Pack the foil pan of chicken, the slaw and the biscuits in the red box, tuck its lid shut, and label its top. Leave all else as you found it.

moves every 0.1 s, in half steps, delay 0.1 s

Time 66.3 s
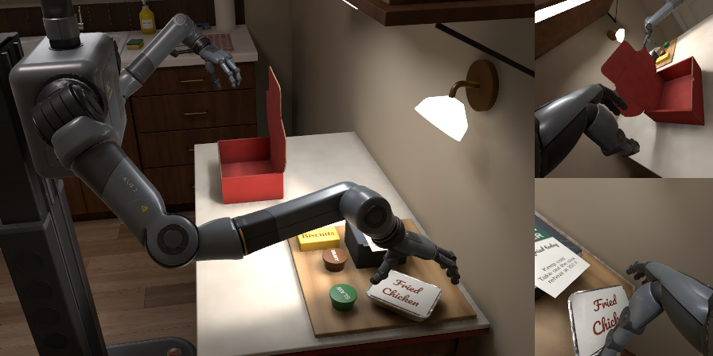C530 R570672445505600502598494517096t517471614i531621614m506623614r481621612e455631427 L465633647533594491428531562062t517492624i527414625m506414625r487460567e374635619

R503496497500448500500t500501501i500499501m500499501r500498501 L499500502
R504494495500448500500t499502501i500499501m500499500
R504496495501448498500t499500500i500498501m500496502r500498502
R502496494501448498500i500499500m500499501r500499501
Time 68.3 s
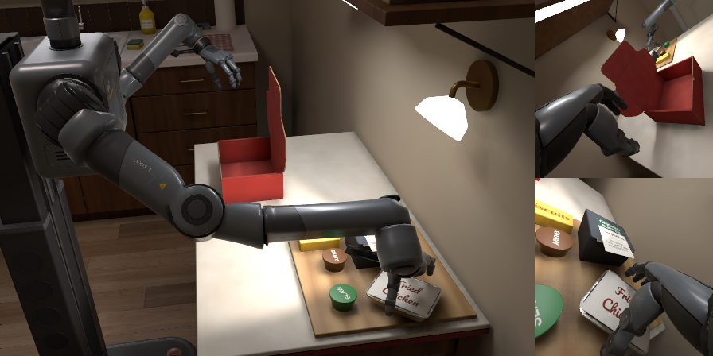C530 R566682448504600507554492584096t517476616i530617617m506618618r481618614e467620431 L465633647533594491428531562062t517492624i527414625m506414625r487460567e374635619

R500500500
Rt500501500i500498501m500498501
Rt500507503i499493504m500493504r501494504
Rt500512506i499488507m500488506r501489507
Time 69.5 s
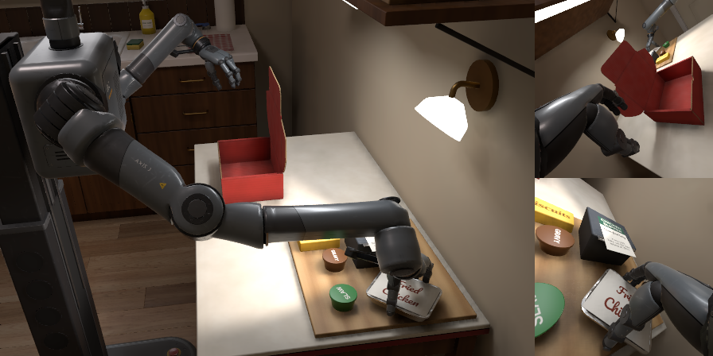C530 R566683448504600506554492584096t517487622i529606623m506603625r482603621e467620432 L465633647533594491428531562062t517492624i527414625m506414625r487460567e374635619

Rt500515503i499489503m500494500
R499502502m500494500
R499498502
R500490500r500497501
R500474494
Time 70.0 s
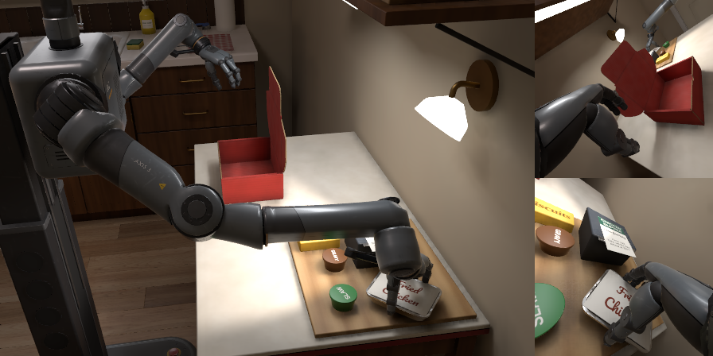C530 R566683448504600507554492584096t517490623i529604624m506601625r483602621e467620431 L465633647533594491428531562062t517492624i527414625m506414625r487460567e374635619

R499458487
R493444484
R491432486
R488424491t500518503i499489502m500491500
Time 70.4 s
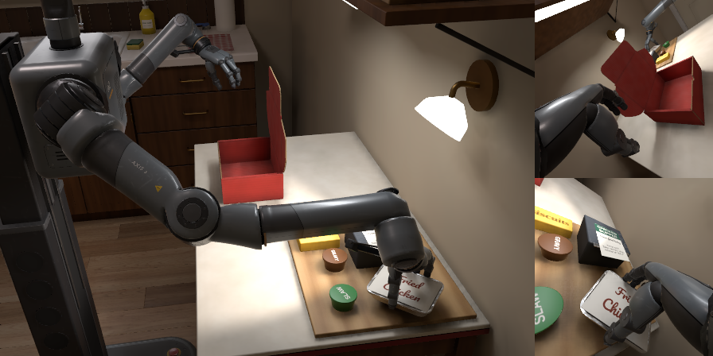C530 R565675446504600506554492584095t517491623i529603625m506601625r483601622e465620427 L465633647533594491428531562062t517492624i527414625m506414625r487460567e374635619

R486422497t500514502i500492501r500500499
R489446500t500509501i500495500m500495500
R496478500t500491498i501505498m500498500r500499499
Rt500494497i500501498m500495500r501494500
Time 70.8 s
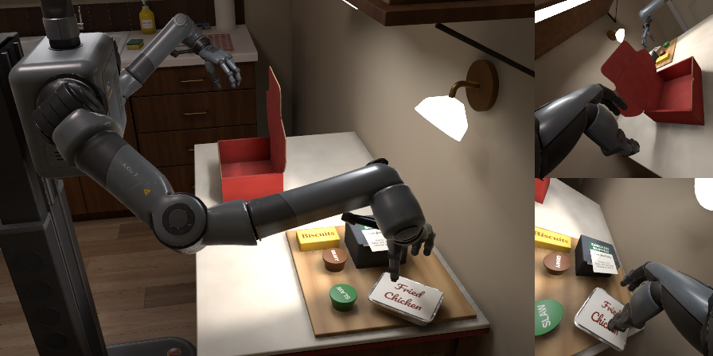C530 R563660444505600506555492583066t517510626i528591627m506592625r483599621e462619421 L465633647533594491428531562062t517492624i527414625m506414625r487460567e374635619

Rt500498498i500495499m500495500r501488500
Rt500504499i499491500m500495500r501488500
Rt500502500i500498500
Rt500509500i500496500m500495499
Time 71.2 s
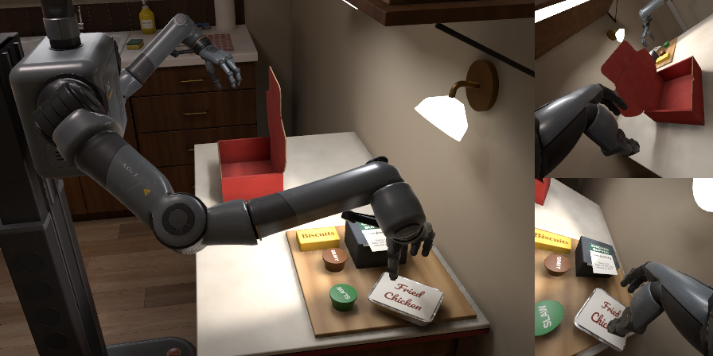C530 R563659444504600506554492584065t517506624i527588625m506587625r484589621e462619421 L465633647533594491428531562062t517492624i527414625m506414625r487460567e374635619

Rt500496500i500504500m500504500r500504500
Rt500490500i501508500m500511500r499510500
Rt500482499i501515499m500517500r499515500
Rt500482498i501514499m500518500r499514500
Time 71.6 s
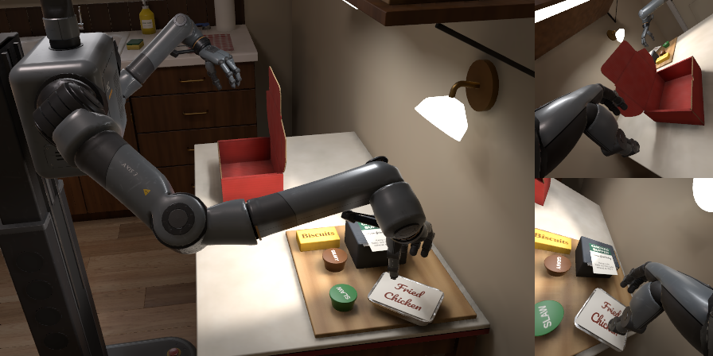C530 R563659444504600506554492584068t517505624i528590625m506589625r484590621e462619421 L465633647533594491428531562062t517492624i527414625m506414625r487460567e374635619

Rt500482495i502517495m500518497r499515497
Rt500482493i502516492m500516494r499514495
Rt500487494i501512494m500512494r499512495
Ri501509494r499509496
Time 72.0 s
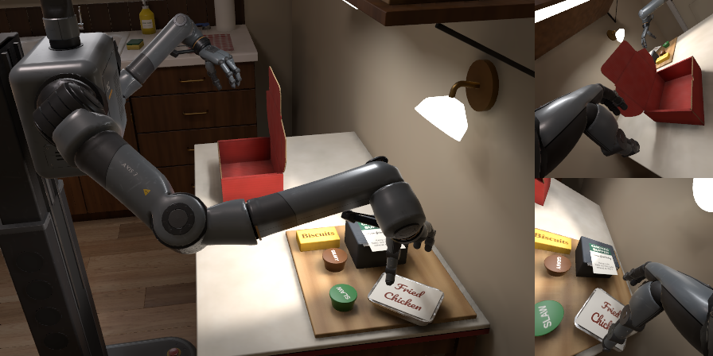C530 R563659444504600506554492584096t517482620i529610622m506611622r482609619e462619421 L465633647533594491428531562062t517492624i527414625m506414625r487460567e374635619

R500502500i500503497m500503498
R508526501i500500499
R516556502497500501500r500501499
R516570502t500501500
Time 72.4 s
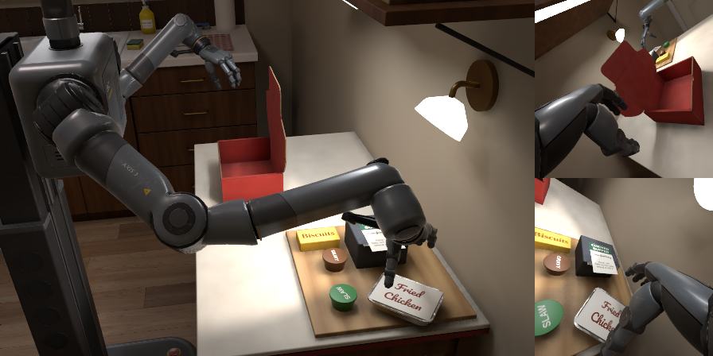C530 R563662444504600506554492584096t517475616i530617617m506618618r481617615e463619422 L465633647533594491428531562062t517492624i527414625m506414625r487460567e374635619

R514568501t500501500
R506562500
R503554499498500499500
R501544498
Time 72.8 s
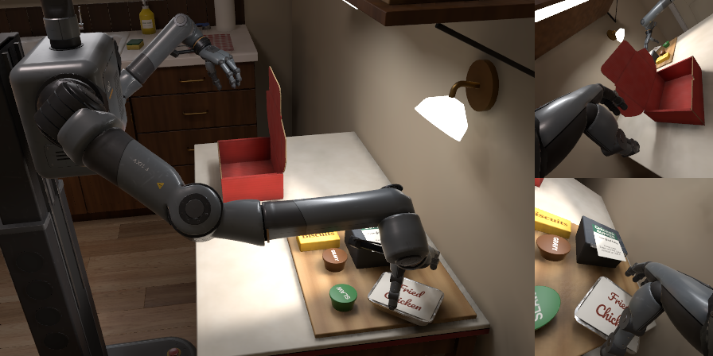C530 R566677445503600506554494584096t517476616i530617617m506618618r481618614e467618430 L465633647533594491428531562062t517492624i527414625m506414625r487460567e374635619

R500532500
R500520500
hold
hold
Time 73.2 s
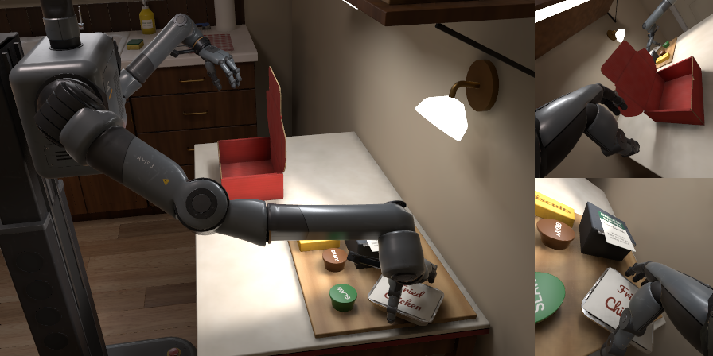C530 R566684445503600505554494584096t517476616i530617617m506618618r481618614e469618433 L465633647533594491428531562062t517492624i527414625m506414625r487460567e374635619

Rt500502500i500499501m500498501r500498501
Rt500508504i499493505m500492505r501493505
Rt500512506i499489507m500488507r501489507
Ri499487506m500488505r501489505
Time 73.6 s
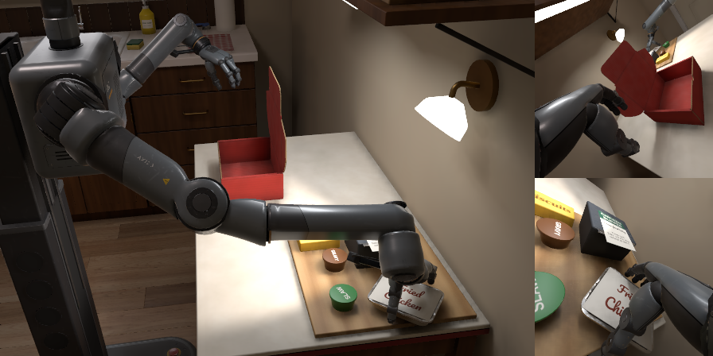C530 R566684445504600505554494584096t517480618i530614619m506614621r481614617e470618433 L465633647533594491428531562062t517492624i527414625m506414625r487460567e374635619

Rt500504502i499492503m500489502r501488503
Rt500501500i500499500m500496500r500495501
Rt500504501r500496500
Rt500511503i500497501m500500501r500499500
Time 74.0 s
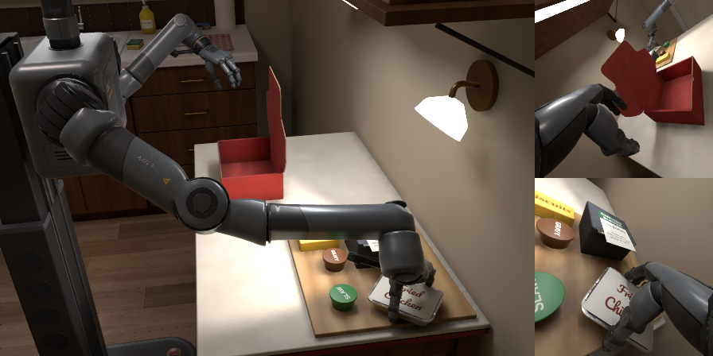C530 R567684445504600505554494584096t517485621i529607623m506603624r482603621e470618433 L465633647533594491428531562062t517492624i527414625m506414625r487460567e374635619

Rt500515504i500493502m500497501r500498500
Rt500516504i500492503r500497501
Rt500517504i499490503m500493500r500495501
Rt500517504i499487504m500493500
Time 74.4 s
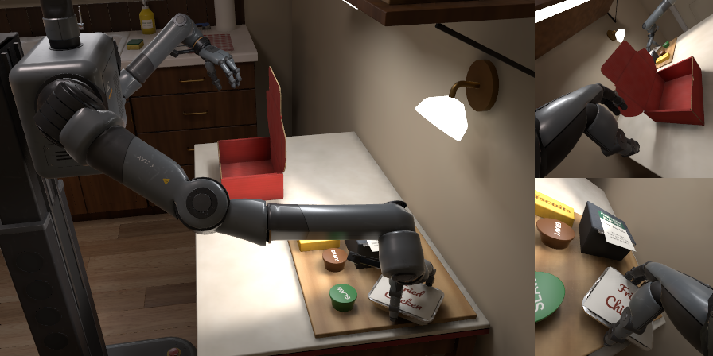C530 R566684445503600505554494584096t517490623i529607623m506602625r482603621e470618433 L465633647533594491428531562062t517492624i527414625m506414625r487460567e374635619

hold
hold
R498496499t501519504m500495500
R498488499
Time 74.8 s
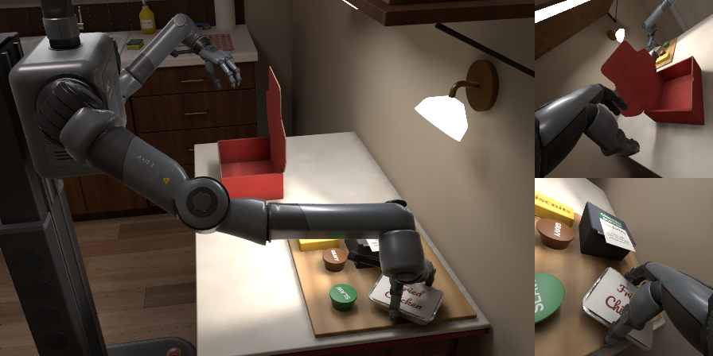C530 R566684445503600504554494584096t516489622i529606624m506600625r482602621e470618434 L465633647533594491428531562062t517492624i527414625m506414625r487460567e374635619

R500476500
R500464500
R498456499
R496448500
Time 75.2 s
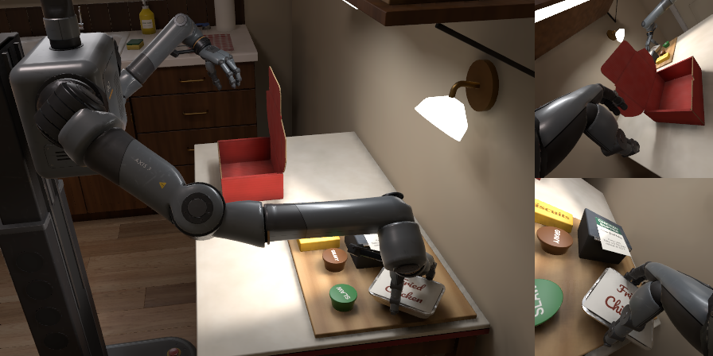C530 R566678445503600505554494584096t517490623i529606624m506600625r482602621e468619431 L465633647533594491428531562062t517492624i527414625m506414625r487460567e374635619

R494442500
R489440500
R484440502
R481444505
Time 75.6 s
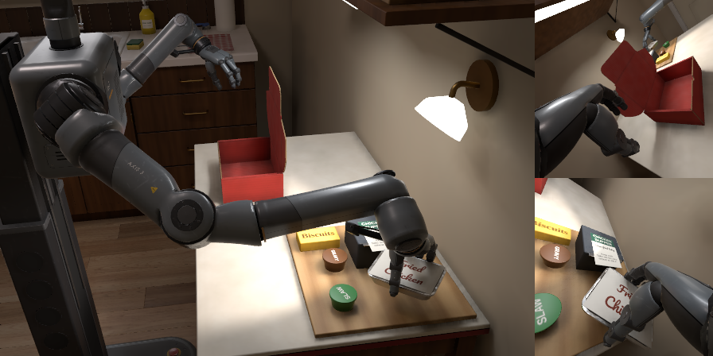C530 R564666445504600504554494584096t517490623i529606624m506600625r482602621e465619425 L465633647533594491428531562062t517492624i527414625m506414625r487460567e374635619

R486464503
R495488502
hold
hold
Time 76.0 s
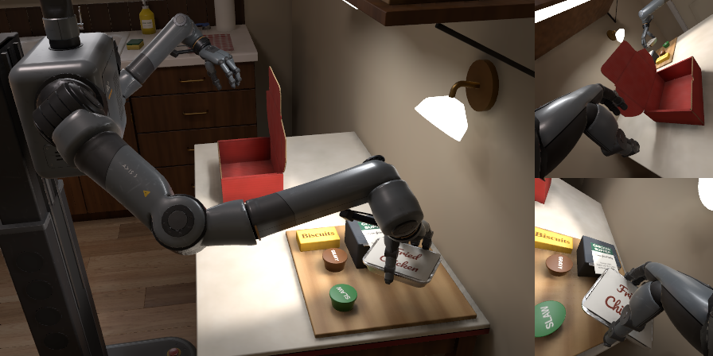C530 R562660445504600504554494584096t517490623i529606624m506600625r482602621e462620422 L465633647533594491428531562062t517492624i527414625m506414625r487460567e374635619

R469498535502496501500
R436496570502490501500e456534476
R425496582500488500500e451534477
R428496581500488500500
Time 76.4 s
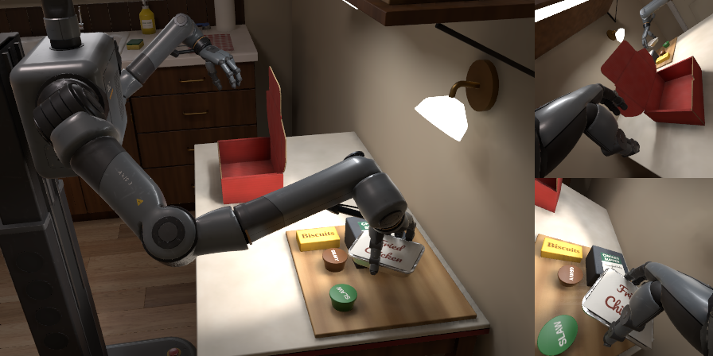C530 R554660455503600505551494586096t517490623i529605624m506600625r482602621e457624419 L465633647533594491428531562062t517492624i527414625m506414625r487460567e374635619

R428500581500488500500
R429500582500488500500
R428498581501488503500
R428498579501488503500
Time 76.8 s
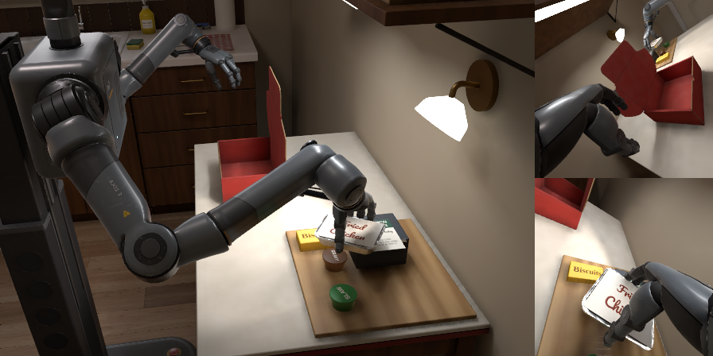C530 R538660473503600505543494590096t517490623i529605624m506600625r482602621e448630417 L465633647533594491428531562062t517492624i527414625m506414625r487460567e374634619

R428498579502486501500
R428498581502486501500t501517503r500495501
R429498582500488500500
R428498579500488500500
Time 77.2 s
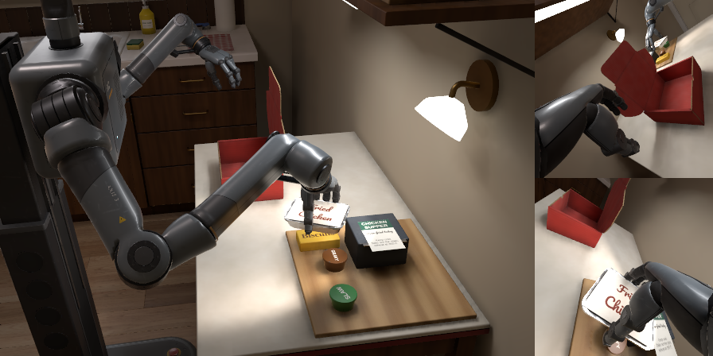C530 R522660491502600506534494594096t517490623i529605624m506600625r483601621e444634418 L465633647533594491428531562062t517492624i527414625m506414625r487460567e374634619

R428496579502488501500
R428498579502488501500
R428498579500488500500
R430498580500488500500
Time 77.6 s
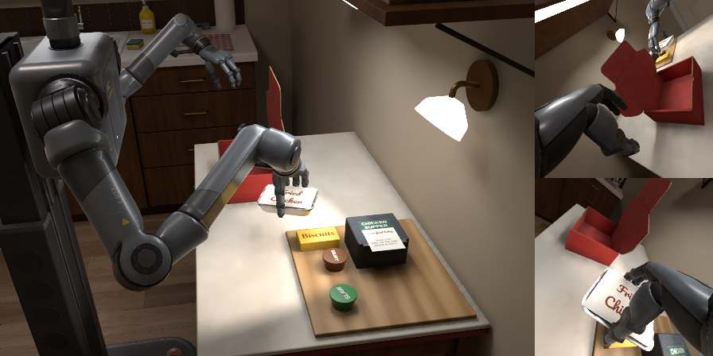C530 R506659508502600506525494597095t517491623i529605624m506600625r483601621e442638421 L465633647533594491428531562062t517492624i527414625m506414625r487460567e374634619

R431498583500488500500
R433498583500488500500
R438498587502488501500e514518553
R445498592502488501500e517518560
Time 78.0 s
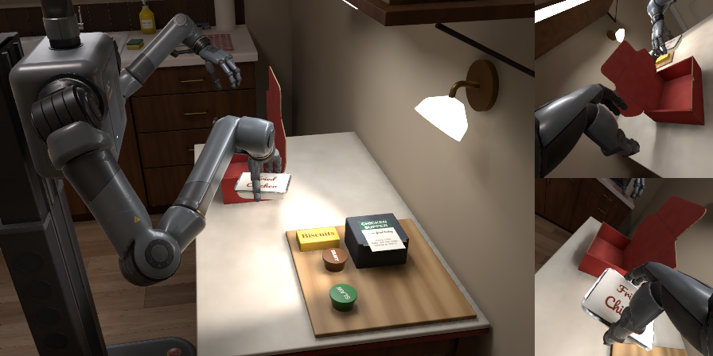C530 R491659527501600506517494598095t517491623i529605624m506600625r483601621e443642428 L465633647533594491428531562062t517492624i527414625m506414625r487460567e374634619

R452498595500488500500
R458498597500486500500t500516504i500489503m500495501r500496501
R465500600500486500500
R473500601502488501500
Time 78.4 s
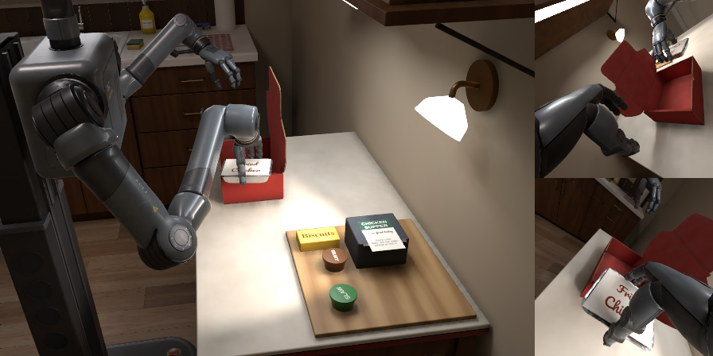C530 R481659548500600506507494600096t517489623i529605624m506599625r483601621e449644443 L465633647533594491428531562062t517492624i527414625m506414625r487460567e374635619

R483498605502488501500t500517504i500490503r500497501
R491498606503488499500e547464576
R495500606503488499500e566438567
R501502603503490499500e566428569
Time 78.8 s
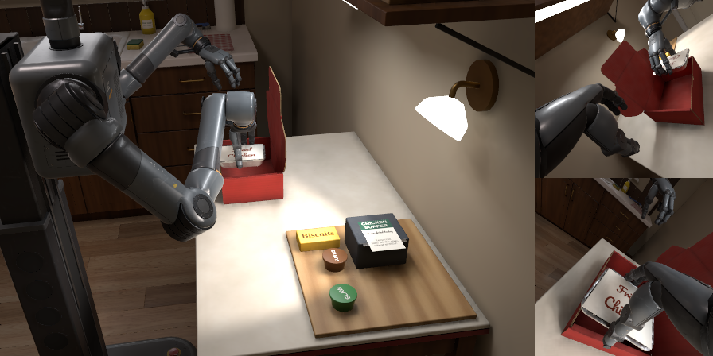C530 R478659572500600506497494600096t517488622i529605624m506600625r483601622e457640461 L465633647533594491428531562062t517492624i527414625m506414625r487460567e374635619

R503508602502490501500e537442581
R505518597502490501500
R507538571503492499500
R510556540
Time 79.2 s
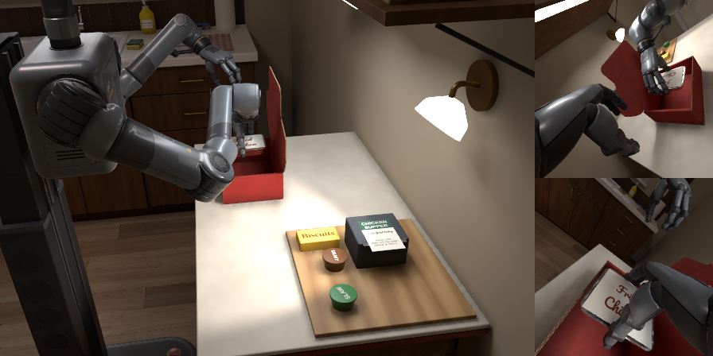C530 R478663594499600505489495599096t517488622i529605624m506600625r483601622e465627478 L465633647533594491428531562062t517492624i527414625m506414625r487460567e374635619

R512566513e491504518
R513568501e500498504
R512560496e503498503
R508550497e502498501
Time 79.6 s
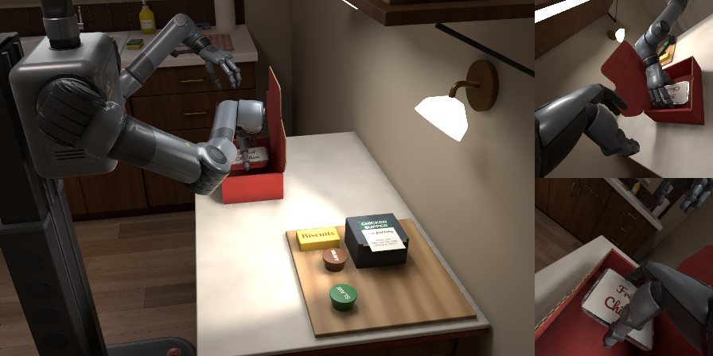C530 R480678597499600506488494599096t517488622i529605624m506599626r483601622e464626484 L465633647533594491428531562062t517492624i527414625m506414625r487460567e374635619

R503536499i500490503m500496500r499498500e503496503
R503522499t500513503i500493502m500497500r499498500e505492504
R501510498t500504501i500498501m500499500r500499500e504496501
Rt500499500i500501500m500501500r500501500
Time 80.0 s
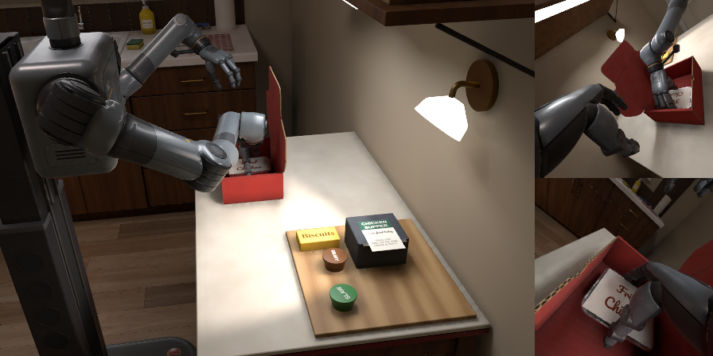C530 R480685597499600506488494599096t516488622i529606624m506599625r483601621e464625485 L465633647533594491428531562062t517492624i527414625m506414625r487460567e374634619

Rt500498499m500502500
Ri500502499m500502500r500502500
Rt500498499i500502499m500503500r500502500
Rt500495498i501506497m500508498r499507498
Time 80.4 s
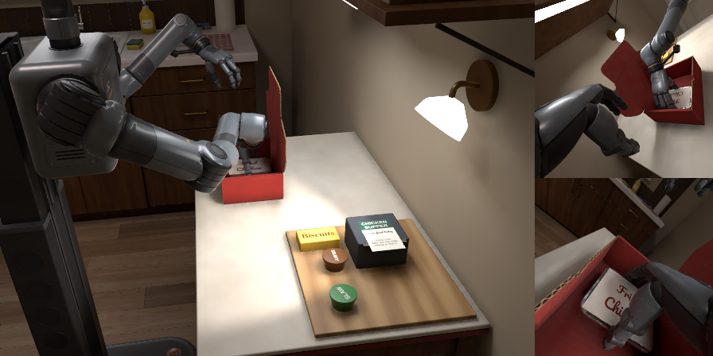C530 R480685597499600507488493599096t516486621i529607623m506601626r482603621e464625485 L465633647533594491428531562062t517492624i527414625m506414625r487460567e374635619

Rt500491495i501510494m500513495r499512495
Ri501507496m500511495
R500500500t501496497i500503498m500507496
Rt501500499m500503498
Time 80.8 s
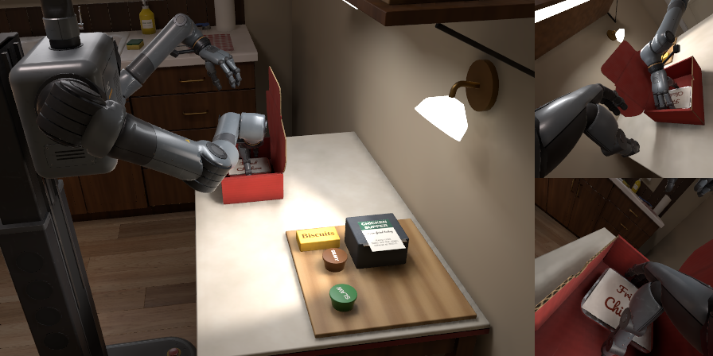C530 R480685597499600507488493599096t516478617i530616618m506614621r481614617e464625485 L465633647533594491428531562062t517492624i527414625m506414625r487460567e374635619

hold
hold
Rt500499500
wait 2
R500474500
R498444499
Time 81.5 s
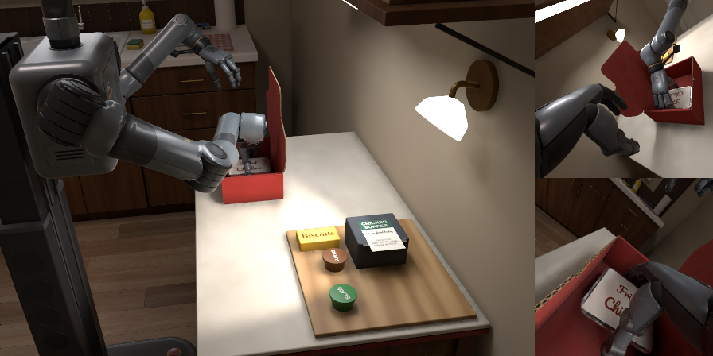C530 R480685597499600506488494599096t517478617i530615618m506616620r481615616e464625485 L465633647533594491428531562062t517492624i527414625m506414625r487460567e374635619

R496420499
R493408495t500501500i500498501r500499500
R497414469498506499500t500501501i500499501m500499501
R500432440497512497500t500502502i500497502m500498502r500498501
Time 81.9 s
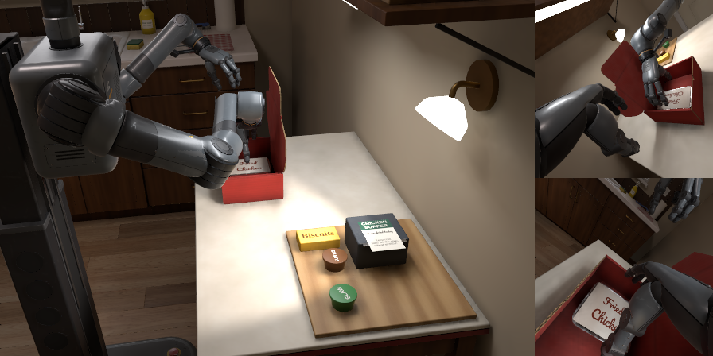C530 R479667596500600507489493599096t517479617i530614619m506616620r481615616e468621482 L465633647533594491428531562062t517492624i527414625m506414625r487460567e374635619

R504462412498518495500t500503501i500497501m500499500
R508486396500522496500t500502501i500497501m500497501
R509500388497524497500i500498501m500497501r500498502
R509502388497522497500t500502501m500499501r500497502
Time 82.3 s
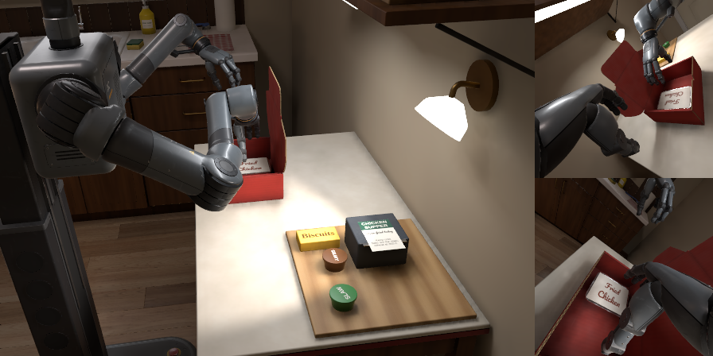C530 R481659576504600506503494600096t517481618i530611620m506613621r481613617e471624464 L465633647533594491428531562062t517492624i527414625m506414625r487460567e374635619

R511502390498522495500t500507502i500496501m500499500
R512502391496524494500t500504502i500496502m500496502r500496502
R515502390495524496500t500502501i500498501m500499501
R519502390497524497500t500504501i500498501m500499500r500496502
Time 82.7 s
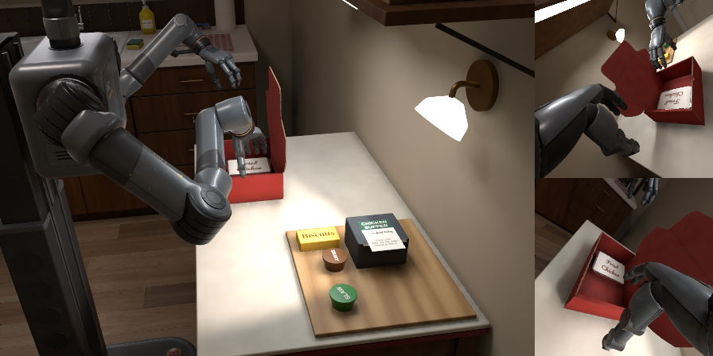C530 R484659552509600503521495598096t517485620i529608622m506610622r482610620e466627441 L465633647533594491428531562062t517492624i527414625m506414625r487460567e374635619

R525502392498524495500t500501501i500498501m500497502
R529502393496522494500i500499500m500499500
R533504395496522494500t500505501i500497501m500498501e457472417
R538504397498524495500t500501501i500500501m500498501
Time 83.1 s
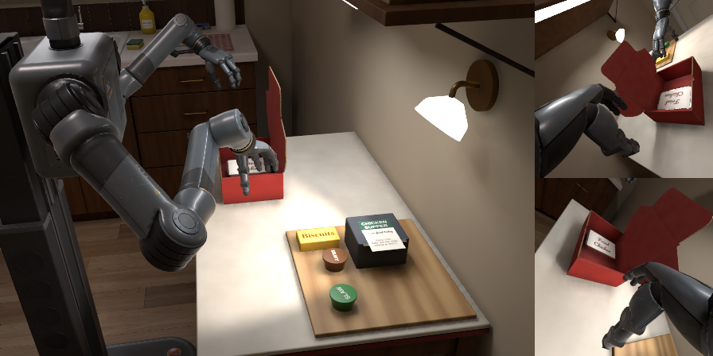C530 R490659528514599499537495593096t517486621i529606623m506609623r482606621e457625421 L465633647533594491428531562062t517492624i527414625m506414625r487460567e374635619

R542504398498524495500t500504501
R546504400496524494500t499497500i500502500m500499501
R551504402496524494500t500499500i500499501m500499501
R554504405498524495500i500499500
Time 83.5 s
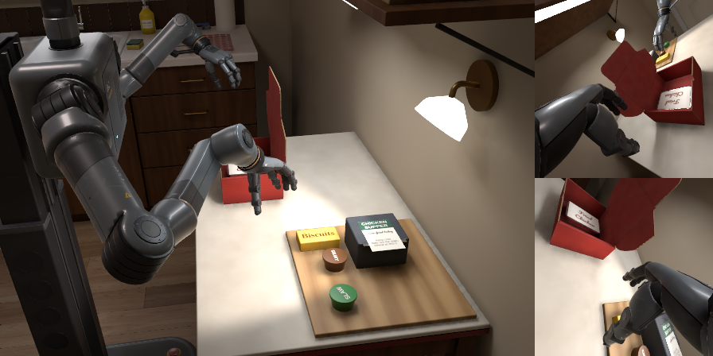C530 R500660506517598495554495584096t517489622i529607623m506607624r482606621e447618405 L465633647533594491428531562062t517492624i527414625m506414625r487460567e374635619

R554504405498524495500t500499500
R556504406498522495500
R556504406498522495500
R556504406498524493500
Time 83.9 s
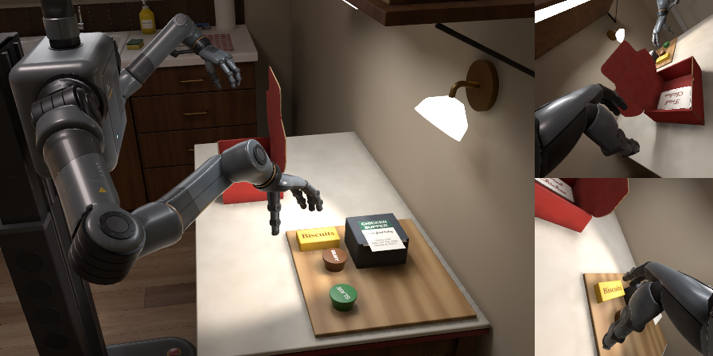C530 R512660485520598491567494574096t517487622i529605623m506606625r482606621e438610397 L465633647533594491428531562062t517492624i527414625m506414625r487460567e374635619

R556504406497524492500
R556504406496522494500
R556502406498522495500
R555502408498524493500e490482492
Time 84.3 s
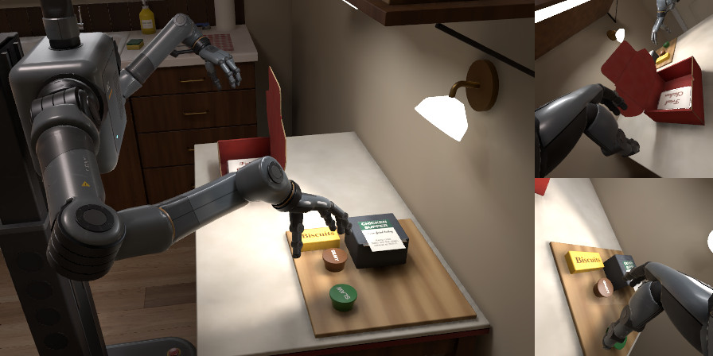C530 R525661464522596485579491561096t517487622i529606623m506606625r482606621e433605392 L465633647533594491428531562062t517492624i527414625m506414625r487460567e374635619

R555504408498524493500
R551504413498522495500
R532502446497514497500
R511498483
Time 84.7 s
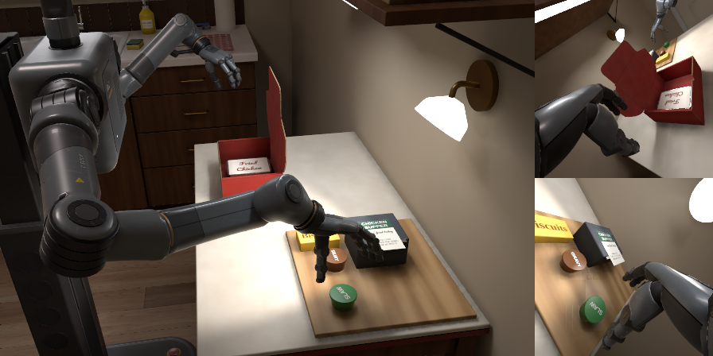C530 R536662444523595480588489547096t517487622i529606623m506606625r482606621e432602391 L465633647533594491428531562062t517492624i527414625m506414625r487460567e374634619

R500498500
hold
hold
hold
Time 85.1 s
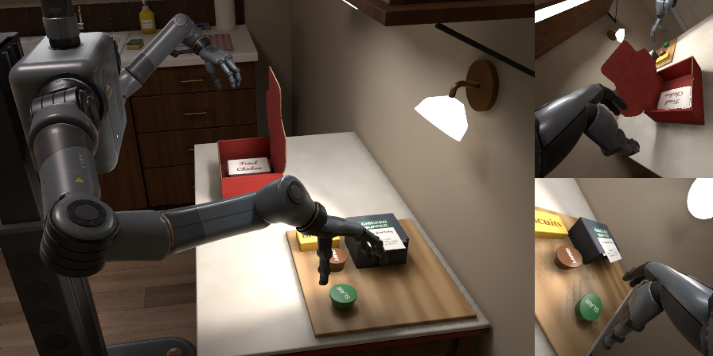C530 R536662444523595480588489546096t517487622i529606623m506606625r482606621e432602391 L465633647533594491428531562062t517492624i527414625m506414625r487460567e374634619

hold
Rm500501499r501493501
Rr503462496
Rr505438471
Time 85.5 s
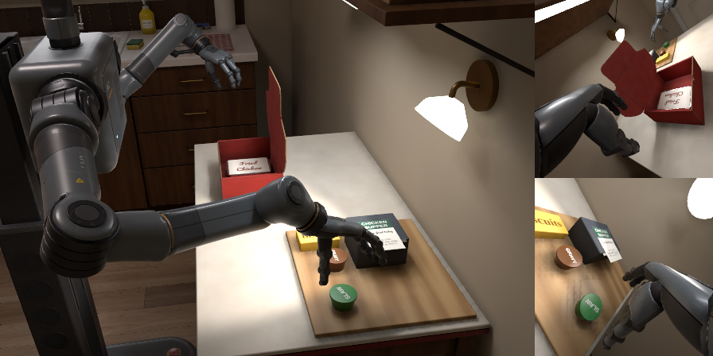C530 R536662444523595480588489546096t517487622i529606623m506607625r482602622e432602391 L465633647533594491428531562062t517492624i527414625m506414625r487460567e374634619

Rr504445451
Rr502471454
Rr500493474
Rr500499491
